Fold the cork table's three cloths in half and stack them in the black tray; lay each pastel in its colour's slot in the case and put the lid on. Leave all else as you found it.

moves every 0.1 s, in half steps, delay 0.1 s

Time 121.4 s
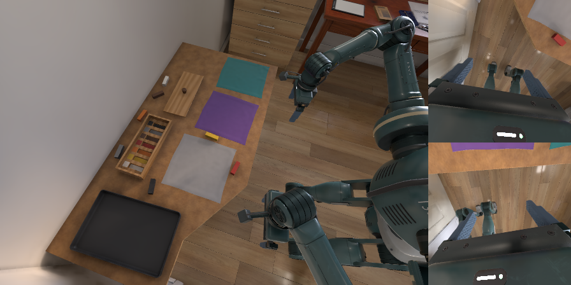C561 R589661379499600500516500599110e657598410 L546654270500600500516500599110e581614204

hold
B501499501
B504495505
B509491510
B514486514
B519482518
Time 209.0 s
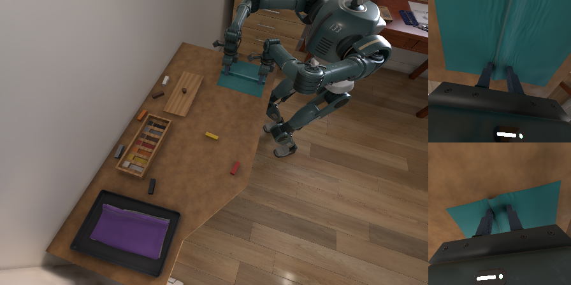C561 R530700471499600500531500595031e559643541 L576701457500600501531500595030e592628385

R500510502500500498500
R500510502500500498497
R500510502500500500509
R500510502502500500497 L500508498498500500494
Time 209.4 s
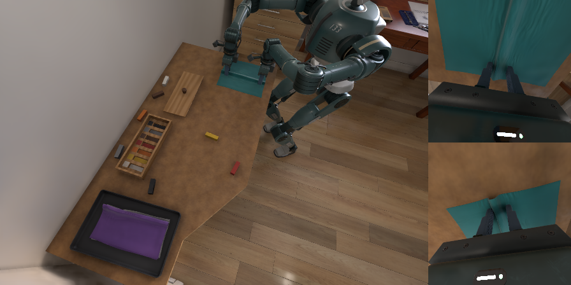C561 R530700471499600499531501595029e559643541 L576701457500600500531500595030e592628385

hold
hold
hold
R500510502500500498494 L499508496500500500495
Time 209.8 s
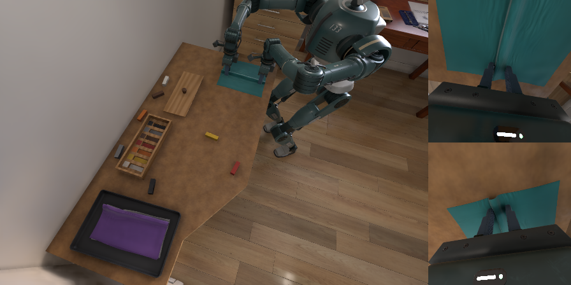C561 R530700471499600500531500595026e559643541 L576701457499600500531500595025e592628386

hold
L499510496
hold
R500512500502500500494 L499508496498500499494
hold
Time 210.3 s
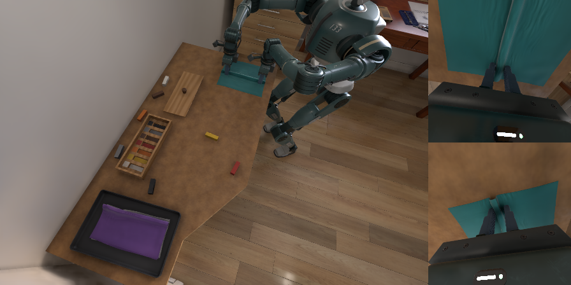C561 R530700471500600499531501595017e559643541 L576701457499600500531500595017e592628385

R500510502
hold
R500510502500498500495 L500508498500500500495
hold
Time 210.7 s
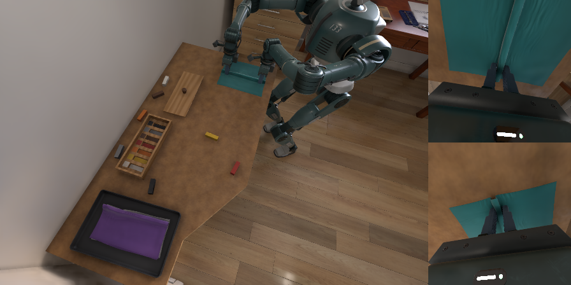C561 R530700471499600499531501595011e559643541 L576701457500600500531500595012e592628385

hold
hold
R500512500501500498496 L500510498498500500496
L500508498
hold
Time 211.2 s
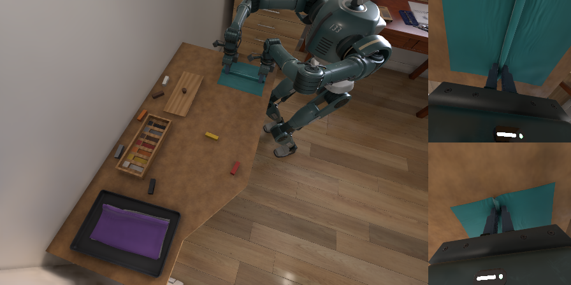C561 R530700471499600500531501595010e559643541 L576701457499600500531500595010e592628386

R500510502
R500510502500500500495 L500508498500500498495
hold
hold
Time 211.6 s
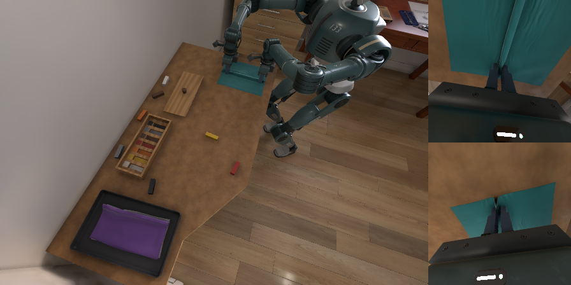C561 R530700471499600499531501595008e559643541 L576701457500600500531500595009e592628386

hold
hold
L500510498
hold
R500512502 L499508496
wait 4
R500502502 L500500498
R500492500 L500490498
R500476500 L500474498
R500460500 L500460500
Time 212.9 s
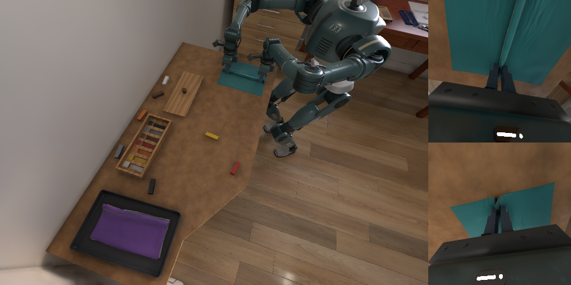C561 R530698471500600500531501595008e559642541 L575698457500600500531500595008e593627385

R500452500 L500452500
R498448500498500500500 L500448500498500500500
R498444499496500501500 L498444499494500501500
R496442499494500501500 L496442501494500501500
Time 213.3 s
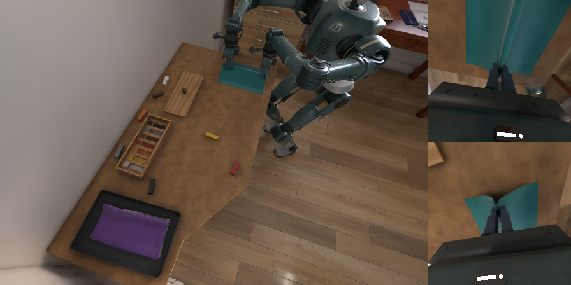C561 R530686471499600498531502595008e558637542 L575687457499600498531502595008e593621385

R494444499494500501500 L496444501495500503500
R494444499494500501500 L494446501495500503500
R492452500495500503500 L494452499494500501500
R490460500495500503500 L492460500492500502500
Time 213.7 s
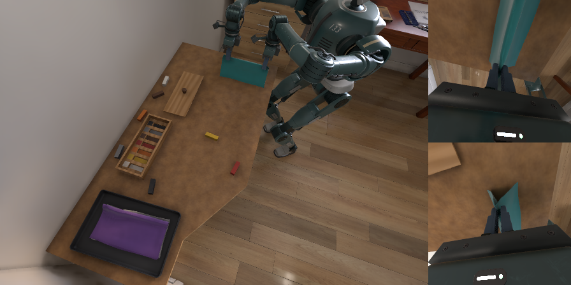C561 R528674471497600493530507595007e559632543 L574675457497600494531507595008e594614387

R489472498490500502500 L489470498488498503500
R487476497484500504500 L485474497484498504500
R480480495483500504500 L480478495483498504500
R475482490483498506500 L475480492483498506500
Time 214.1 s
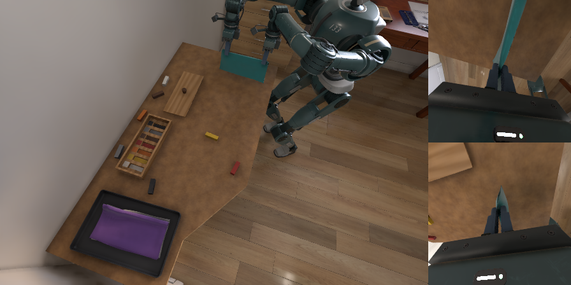C561 R525668471495598483530518594003e559631546 L571668456495598483530518594008e594609393

R468482487483498506500 L470480487483498506500
R464482486483500504500 L466480486481500505500e501476529
R459484483483500504500 L461482485481500505500
R456484480483498506500 L457482484483498506500
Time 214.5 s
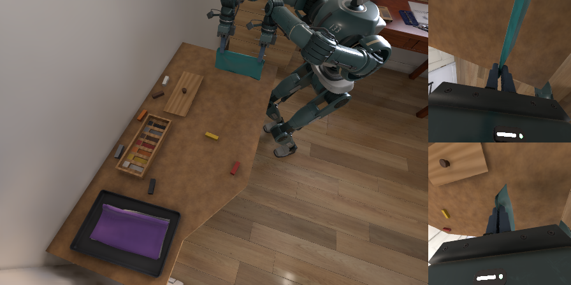C561 R518664467492595470528531591003e559632546 L563664453491595469528532591008e593604399

R451486477483498506500 L452484479483498506500
R447486476481500507500 L447484478483498504500e502482533
R442488475481500507500 L443486477483498504500e504474540
R438490474483498506500 L439486476483500506500
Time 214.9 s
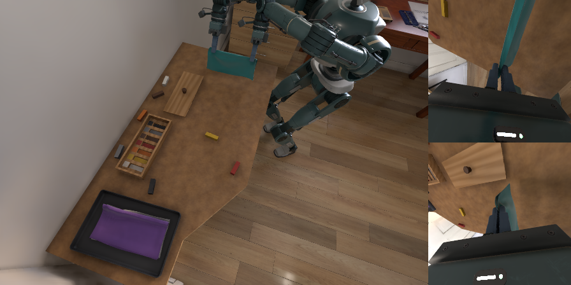C561 R506661462488590457526544586003e558633541 L552661448489590457525544586008e593601406

R435492470483498506500 L436490474481500507500
R433492469483500506500 L434492473481498507500
R434492473485500506500 L434494475485498506500
R439494476485500506500 L441496475487500505500
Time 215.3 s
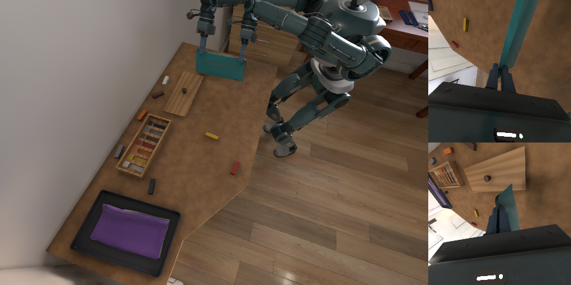C561 R492659456486583447523555580003e557632529 L537658443486583446522556580008e592602414

R452496481489500505500 L454498480488500503500
R464498488493500504500 L466498488490500502500
R480498495 L482500494
R493500498498502500500
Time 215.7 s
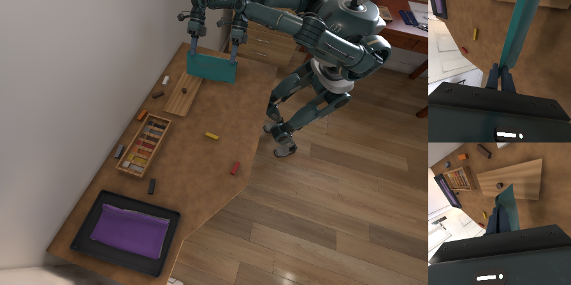C561 R484659452484579441521561577003e558630518 L530658440484578440521562576008e590605419

hold
L500500500
hold
hold
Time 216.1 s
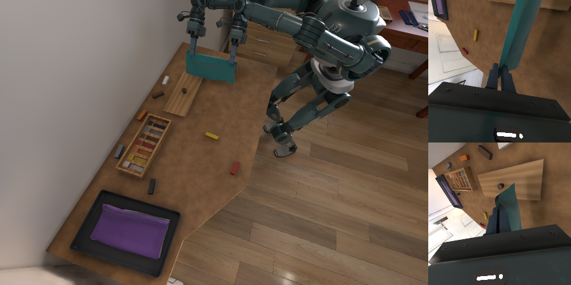C561 R484659452484579441522561576003e558630519 L529658440484579440521562576008e590605419

B501502500
B503504500
B505506500
B506509500
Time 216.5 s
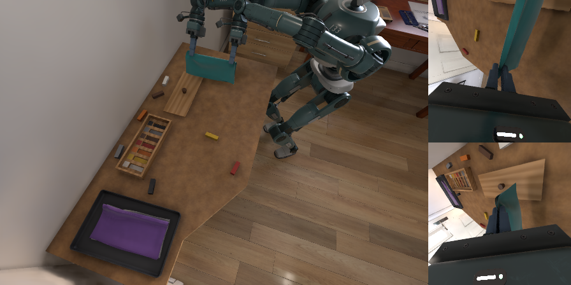C561 R483659451484579441522561576003e558630517 L529658438484579440521562576008e589605417

B507511500
B508512500
B510514500
B511516500
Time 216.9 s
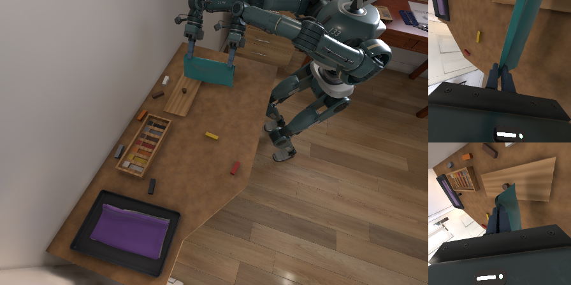C561 R481659445484579441522561576003e555630511 L526658432484579440521562576008e587605411

B512518500
B513520500
B515522500
B516524500
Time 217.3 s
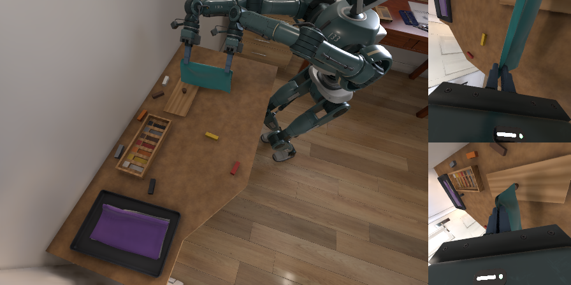C561 R477659435484579441522561576003e552630501 L523658422484579440521562576008e584605401

B517526500
B519527500
B520528500
B520529500
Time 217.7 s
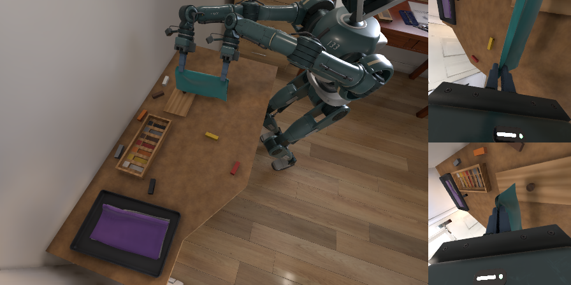C561 R472659421484579441522561576003e547630487 L518658408484579440521562576008e578605388

B521531500
B522533500
B523534500
B524535500
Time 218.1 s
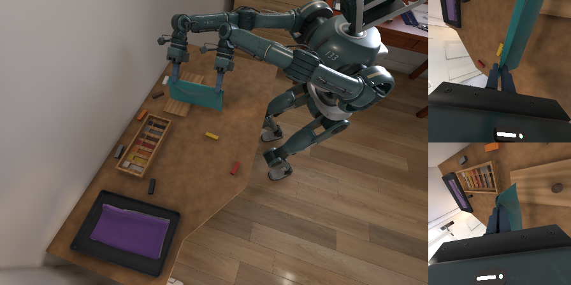C561 R466659405484579441522561576003e541630471 L512658392484579440521562576008e573605371

B524536500
B525536500
B526537500
B526538500
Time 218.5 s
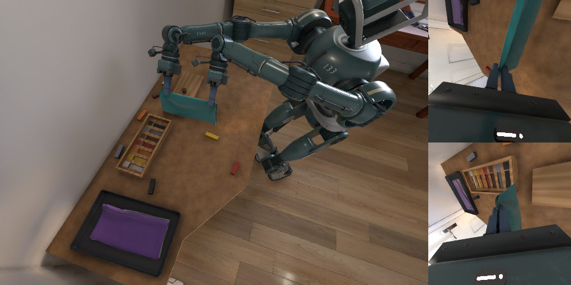C561 R459659387484579441522561576003e534630453 L505658374484579440521562576008e566605353

B526539500
B526539500
B527539500
B527540500
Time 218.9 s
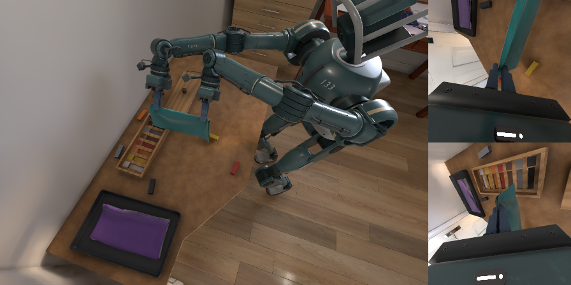C561 R452659367484579441522561576003e526630433 L498658354484579440521562576008e558605333

B527540500
B527540500
B527540500
B527540500
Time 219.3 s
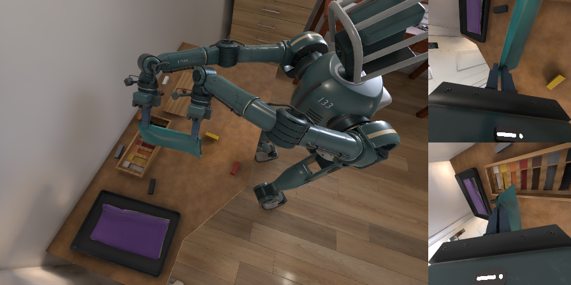C561 R445659347484579441522561576003e519630413 L490658334484579440521562576008e551605313

B527539500
B527539500
B526538500
B526538500
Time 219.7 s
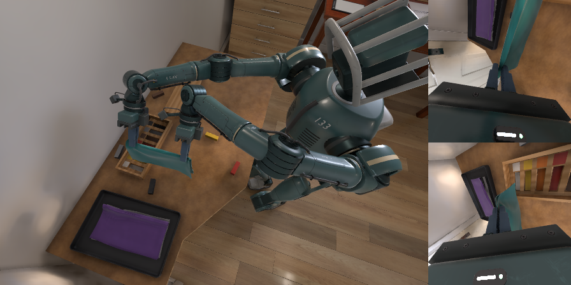C561 R437659327484579441522561576003e512630393 L483658314484579440521562576008e543605294

B525537500
B525536500
B524535500
B523534500
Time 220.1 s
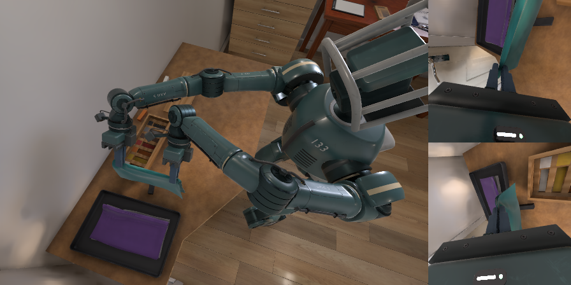C561 R430659309484579441522561576003e505630375 L476658296484579440521562576008e537605275

B522533500
B522532500
B521530500
B520529500
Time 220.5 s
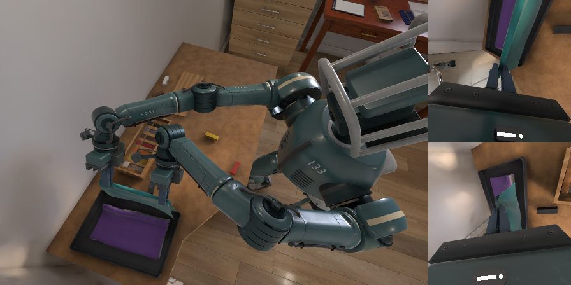C561 R424659293484579441522561576003e499630359 L470658280484579440521562576008e531605259

B519528500
B518526500
B516524500
B515522500
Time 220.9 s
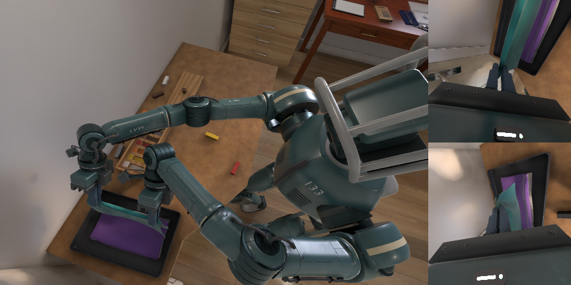C561 R419659280484579441522561576003e494630346 L465658267484579440521562576008e526605246

B514521500
B513519500
B512517500
B510515500
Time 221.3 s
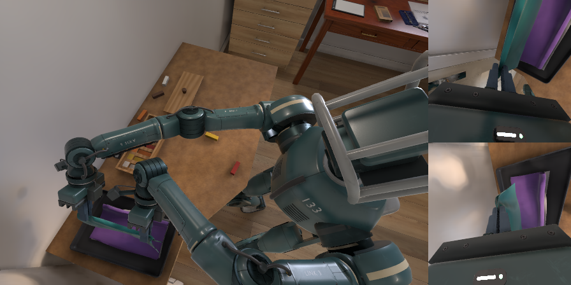C561 R416659270484579441522561576003e490630336 L461658257484579440521562576008e522605236

B509513500
B508511500
B506510500
B505508500
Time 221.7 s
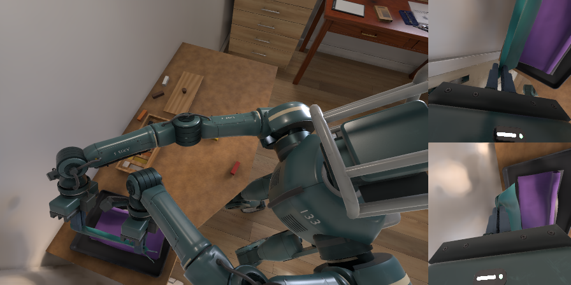C561 R413659264484579441522561576003e488630330 L459658251484579440521562576008e520605230

B503505500
B502502500
hold
hold
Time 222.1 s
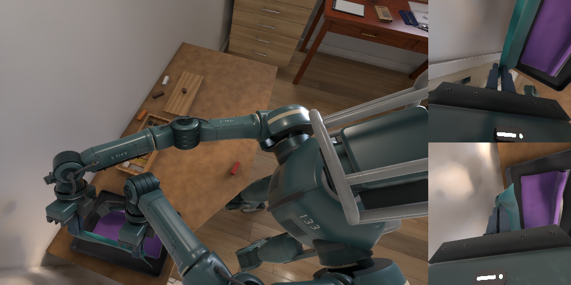C561 R413659262484579441522561576003e487630329 L458658250484579440521562576008e519605229

hold
hold
hold
hold
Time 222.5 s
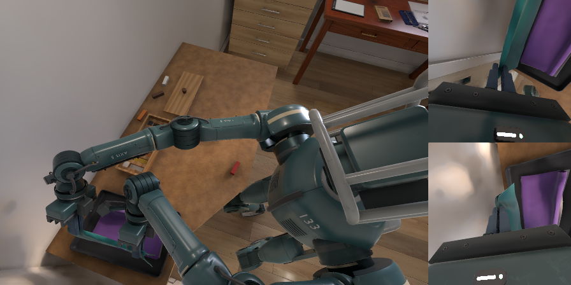C561 R413659262484579441522561576003e487630329 L458658250484579440521562576008e519605229

hold
hold
hold
hold
